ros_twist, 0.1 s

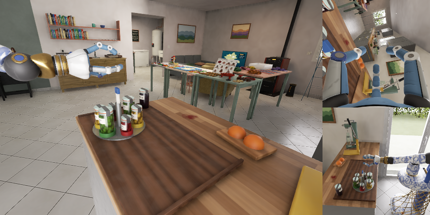R 598 154 293, 100 0 0, 0 -69 73, 55, tips 0 -35 146, 30 17 147, -31 18 147. Base. Camera 394 -412 366, 54 75 -38, 81 -58 3

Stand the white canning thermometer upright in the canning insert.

finished: true
